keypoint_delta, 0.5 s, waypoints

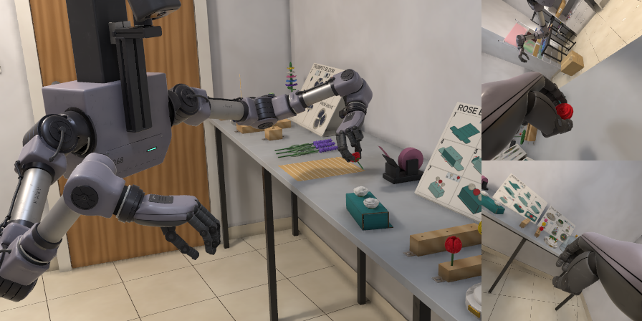R -95 429 928, 42 91 3, 90 -42 7, 19, tips 15 30 124, 22 64 125, 5 64 126, -12 64 122, -32 65 109. L 320 510 1708, 22 91 -34, 72 9 69, 29, tips 15 -23 124, 22 -67 125, 5 -67 125, -12 -41 57, -27 -39 52. Base. Camera 1419, -2 28 96, 100 6 0

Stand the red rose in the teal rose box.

R500500500t500500500i500501500m500499500r500500500 L508466444455515552491521562t501493499i500504499m500502499r500500500l500500500 B500500500
